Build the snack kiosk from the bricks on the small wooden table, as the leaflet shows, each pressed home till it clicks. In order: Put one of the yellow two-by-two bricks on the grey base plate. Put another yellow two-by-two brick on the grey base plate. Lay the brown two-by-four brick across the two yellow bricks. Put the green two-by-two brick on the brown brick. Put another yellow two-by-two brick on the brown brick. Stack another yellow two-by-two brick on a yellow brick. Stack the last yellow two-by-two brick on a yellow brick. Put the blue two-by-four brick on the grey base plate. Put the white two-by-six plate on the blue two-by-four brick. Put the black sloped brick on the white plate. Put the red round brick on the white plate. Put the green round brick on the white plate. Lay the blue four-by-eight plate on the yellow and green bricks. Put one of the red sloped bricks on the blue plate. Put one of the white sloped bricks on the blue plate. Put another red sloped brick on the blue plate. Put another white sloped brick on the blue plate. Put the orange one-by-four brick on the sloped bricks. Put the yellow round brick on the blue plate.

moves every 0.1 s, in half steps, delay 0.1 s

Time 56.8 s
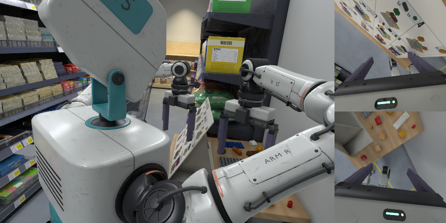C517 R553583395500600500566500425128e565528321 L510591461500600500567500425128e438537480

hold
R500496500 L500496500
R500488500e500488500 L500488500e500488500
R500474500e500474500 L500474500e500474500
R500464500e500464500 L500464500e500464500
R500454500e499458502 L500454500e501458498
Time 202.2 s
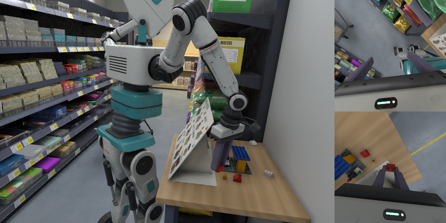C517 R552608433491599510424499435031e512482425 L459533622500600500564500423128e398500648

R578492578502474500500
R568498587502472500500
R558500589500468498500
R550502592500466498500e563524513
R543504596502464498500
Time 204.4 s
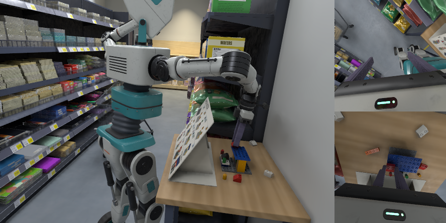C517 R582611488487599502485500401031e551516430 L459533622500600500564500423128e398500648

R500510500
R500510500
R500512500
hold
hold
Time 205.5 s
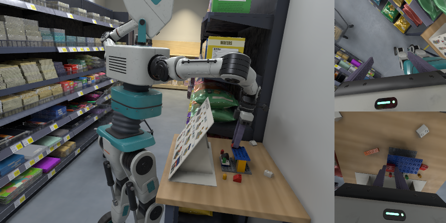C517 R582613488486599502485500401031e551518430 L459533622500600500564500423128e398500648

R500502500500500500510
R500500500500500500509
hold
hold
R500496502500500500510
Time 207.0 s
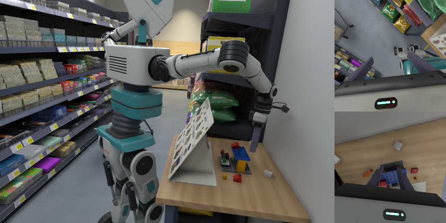C517 R602611469499600501444500417050e549509429 L459533622500600500564500423128e398500648

R559544440493542491500
R552548448493534491500
R534546468495522493500
R516540486496512496500
R507524495
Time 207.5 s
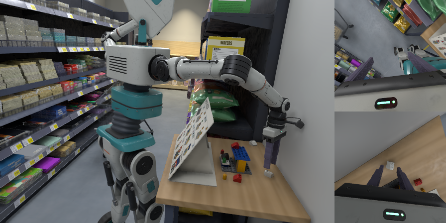C517 R613623458504600496423500436050e552521430 L459533622500600500564500423128e398500648

hold
hold
hold
R498516502
R498530502
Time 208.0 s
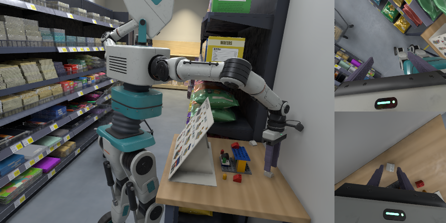C517 R613625458504600496423500436050e552523430 L459533622500600500564500423128e398500648

R500532500
R500524500500500500460
R500514502500500500460
R500504500500500500460
R502500500
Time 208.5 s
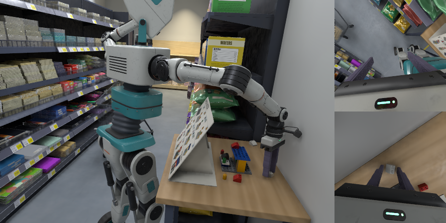C517 R613631458504600496423500436042e552527430 L459533622500600500564500423128e398500648

hold
R500500500500500500469
hold
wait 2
R498482502500502500500
R498462502500510500500
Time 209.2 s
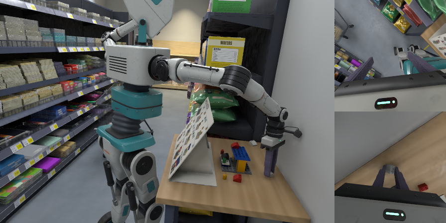C517 R613631458504600496423500436031e552526430 L459533622500600500564500423128e398500648

R491460505500530500500
R485468508500550500500
R480474512500566500500
R478472514500574500500
R476472513500578502500
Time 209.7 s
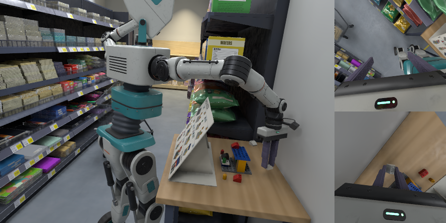C517 R609621460502600494404501473031e551518430 L459533622500600500564500423128e398500648

R476472513502580502500
R476474515500580500500
R476476515500580500500
R476476513500580500500
R476478515500580500500
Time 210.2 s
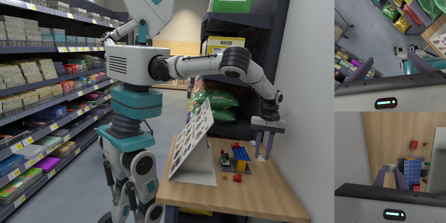C517 R603614464497600494412500547031e550511430 L459533622500600500564500423128e398500648

R476478515500580500500
R478480516500580500500
R478480516502580500500
R476482515502580500500
R476482515500582500500
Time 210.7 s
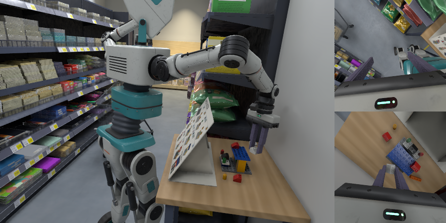C517 R597608468495600498469500595031e547502431 L459533622500600500564500423128e398500648

R478482518500582502500
R478484516500580502500
R478486516500580500500
R478486516500580500500
R478486516500582500500
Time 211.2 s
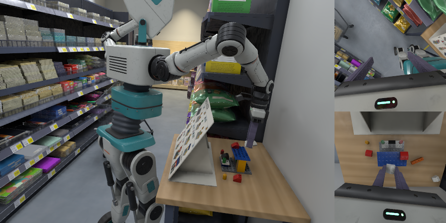C517 R591604473495600503544500590031e544493433 L459533622500600500564500423128e398500648

R478488516500582500500
R478488516500580502500
R478490516500580502500
R480494516500580500500
R480504514500578500500
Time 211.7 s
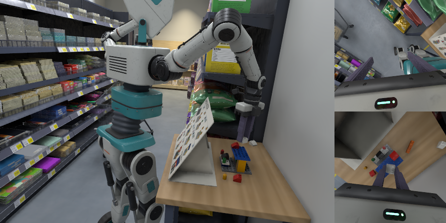C517 R585600477498600505594500534031e541482440 L459533622500600500564500423128e398500648

R480512512502572500500
R487520509502550500500
R493526505500528500500
R498520504500512500500
R500510502
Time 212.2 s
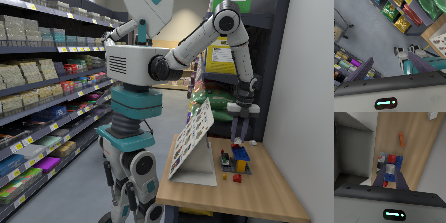C517 R581605480501600506599500487031e545479447 L459533622500600500564500423128e398500648

R500504500
hold
hold
R502508498
R502514496500502500500
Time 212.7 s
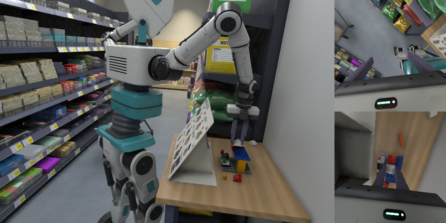C517 R581607479501600506599500486031e545479447 L459533622500600500564500423128e398500648

R502518496
R500520498
R500520502
R500518504
R502518502
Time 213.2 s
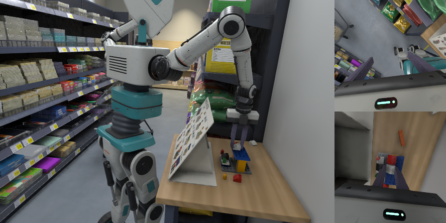C517 R581612479501600506599500485031e549482448 L459533622500600500564500423128e398500648

R502516502
R500510500
hold
R500508500500500500500
hold
hold
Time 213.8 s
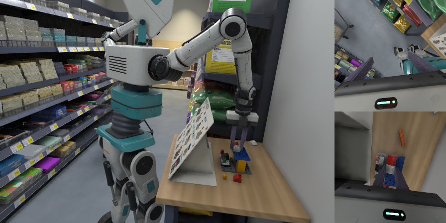C517 R582613480501600506599500485031e550483449 L459533622500600500564500423128e398500648

R500510500
R500514500
R500516500
hold
hold
R500508500
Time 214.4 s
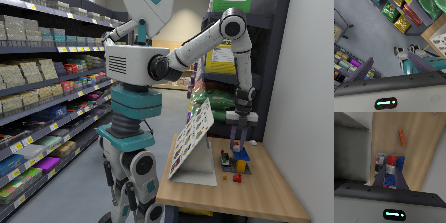C517 R582613480501600506599500485031e551483449 L459533622500600500564500423128e398500648

R500502500500500500510
R500500500500500500509
hold
hold
hold
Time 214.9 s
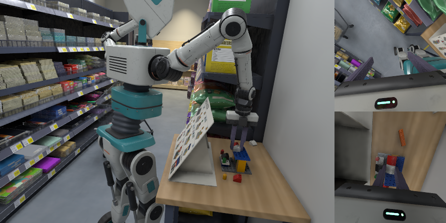C517 R582613480501600506599500485041e550482449 L459533622500600500564500423128e398500648

hold
R500496500
R500474500
R500450498
R497446488500502500500
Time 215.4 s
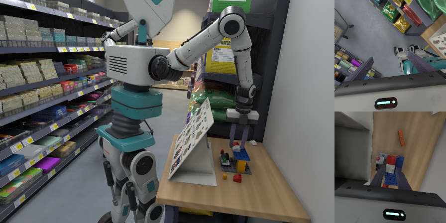C517 R582606479501600506599500485040e546479448 L459533622500600500564500423128e398500648

R493460473500504500510
R487486442498508502500
R482512413496512502500
R480534399494514501500
R479552401494516501500
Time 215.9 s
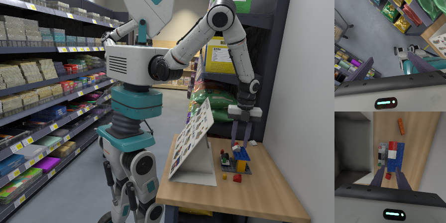C517 R578606462501600503597500477050e538477442 L459533622500600500564500423128e398500648

R482568415494514501500
R486574432496510502500
R493564459
R496548481498502500500
R498526496
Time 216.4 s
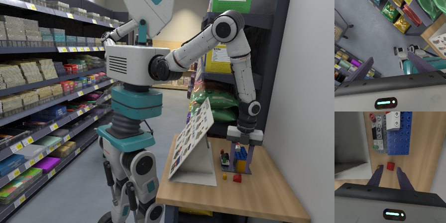C517 R574624446500600501595500469050e544487438 L459533622500600500564500423128e398500648

hold
R500500500498500500500
hold
hold
R502516500
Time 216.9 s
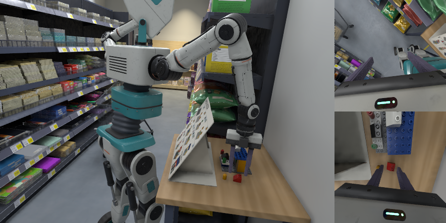C517 R574624446500600500595500469050e546488439 L459533622500600500564500423128e398500648

R504530500
R502532500
R502524500500500500460
R500514500500500500460
R500506500500500500460
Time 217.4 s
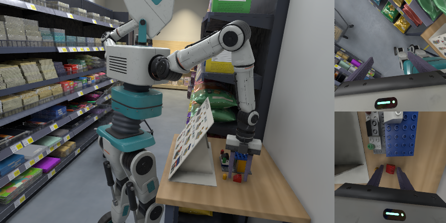C517 R575631446500600500595500469050e550493439 L459533622500600500564500423128e398500648

hold
hold
R500500500500500500469
hold
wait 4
R500474500e481482494
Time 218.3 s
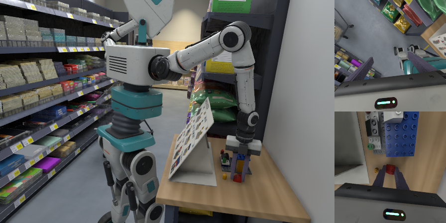C517 R575631446500600500595500469031e550493439 L459533622500600500564500423128e398500648

R502448502
R502430514500496500500
R504422531500494500500
R511412548500490500500
R513406558500488500500
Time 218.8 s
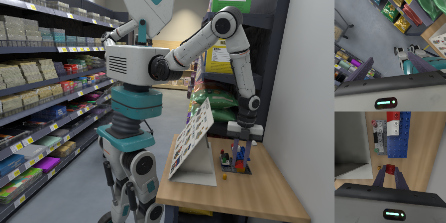C517 R577609454501600500597499474031e540479442 L459533622500600500564500423128e398500648

R514416570500486502500e466462512
R515438576502486502500e485478510
R516478566502488500500e512496516
R512514552502490500500
R506534531
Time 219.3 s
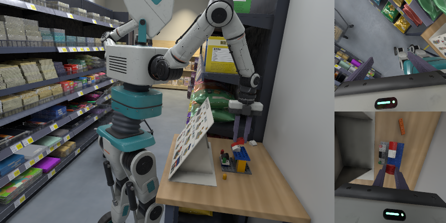C517 R580600470500600499599500485031e539474447 L459533622500600500564500423128e398500648

R503540512502498500500
R502528504
R502512500
hold
R500502500
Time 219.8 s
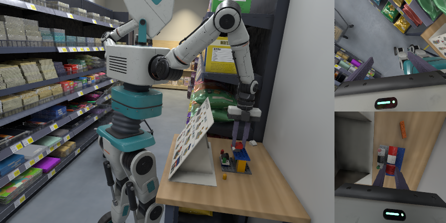C517 R580606472500600500599500485031e544477448 L459533622500600500564500423128e398500648

hold
hold
hold
R500506498
R500514496
R500520496
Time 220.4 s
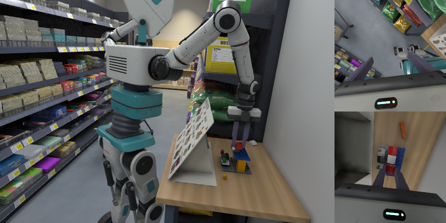C517 R580607472500600500599500485031e545478448 L459533622500600500564500423128e398500648

R500520498
R500520502
R500518504
R500518502
R500516502
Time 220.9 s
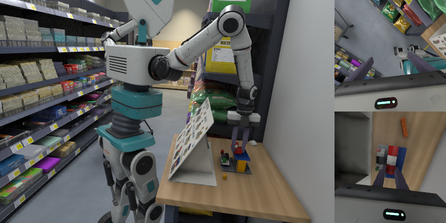C517 R580613472500600500599500486031e549481450 L459533622500600500564500423128e398500648

hold
R500508500500500500500
hold
hold
R500510500
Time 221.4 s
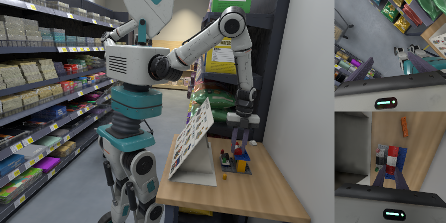C517 R581614472500600500599500486031e550481450 L459533622500600500564500423128e398500648

R500516500
hold
hold
hold
R500508500
R500502500500500500510
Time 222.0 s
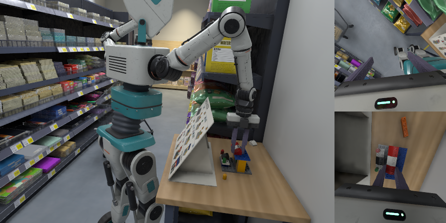C517 R580614472500600500599500486031e550481450 L459533622500600500564500423128e398500648

R500500500500500500509
hold
hold
hold
hold
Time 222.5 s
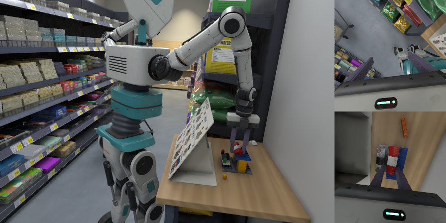C517 R581614472500600500599500486040e550481450 L459533622500600500564500423128e398500648

R500498500
R500486500
R500474500
R500468500
R500468500
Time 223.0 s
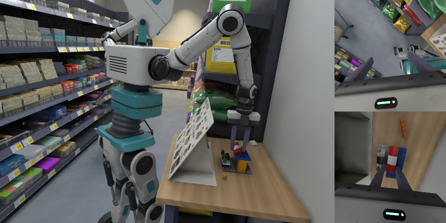C517 R581609472500600500599500486040e546478449 L459533622500600500564500423128e398500648

R500482500
R500494500
R500500500
hold
Re497506490
Re493516471
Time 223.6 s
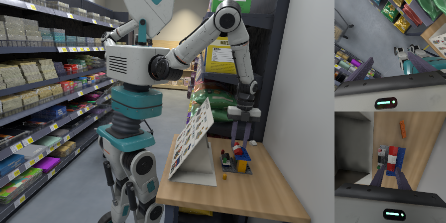C517 R580606472500600500599500486040e544477448 L459533622500600500564500423128e398500648

Re489526456
Re486534450
Re486540450
Re485542452
Re485544454
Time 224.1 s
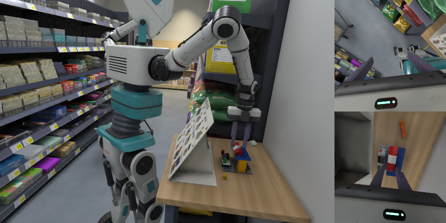C517 R580606472500600500599500486040e541487435 L459533622500600500564500423128e398500648

Re487546458
Re488546462
Re488546466
R500500498e487544470
Re489544473
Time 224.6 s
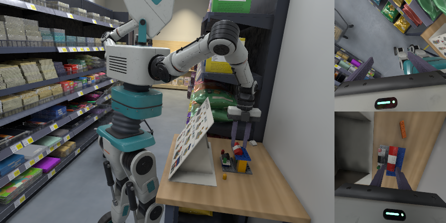C517 R580606472500600500599500486040e537499425 L459533622500600500564500423128e398500648

Re491542477
Re492542481
Re492540483
Re492536485
Re493536487
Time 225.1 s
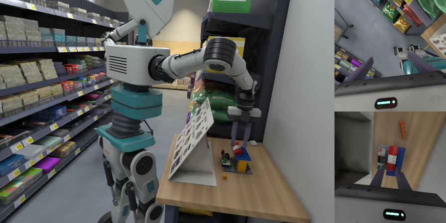C517 R580606472500600500599500486040e534510420 L459533622500600500564500423128e398500648

Re495540489
Re493536489
Re493530491
Re495532493
Re495534493
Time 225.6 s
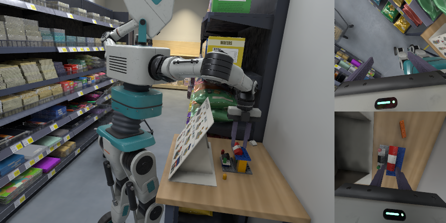C517 R580606472500600500599500486040e532520417 L459533622500600500564500423128e398500648

Re496534496
hold
Re498514498
R500500500
hold
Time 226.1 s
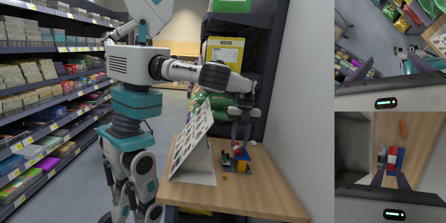C517 R580606472500600500599500486040e532525416 L459533622500600500564500423128e398500648

hold
hold
R503496506500484500510
R508494515502464500500
R514494522502444500500
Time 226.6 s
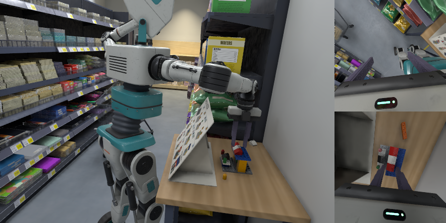C517 R581606473500600500600500499040e533525417 L459533622500600500564500423128e398500648

R517494526500430500500
R519494530500424500500
R519496530502422500500
R519496530502420500500
R519496530500420500500
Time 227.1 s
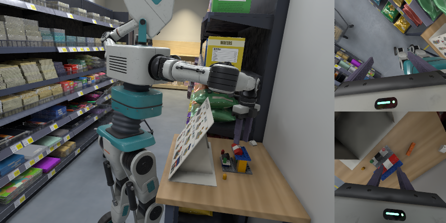C517 R586604481499600501576500565050e541526421 L459533622500600500564500423128e398500648

R519498530500420500500
R517500530502420500500
R513502528502420500500
R513502526500420500500
R511504527500420500500
